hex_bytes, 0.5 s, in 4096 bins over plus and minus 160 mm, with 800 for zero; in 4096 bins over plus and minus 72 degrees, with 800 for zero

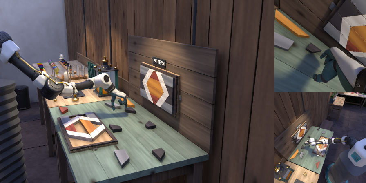R -115 563 1645, 2 100 2, 92 -3 40, 42, tips 15 8 124, 15 86 126, 7 44 74, -10 40 66, -21 39 60. Base. Camera 622, 0 27 96, 100 1 0

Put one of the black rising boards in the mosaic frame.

8408588048077F5893903800800800800800800800800800800800800800800800800800800
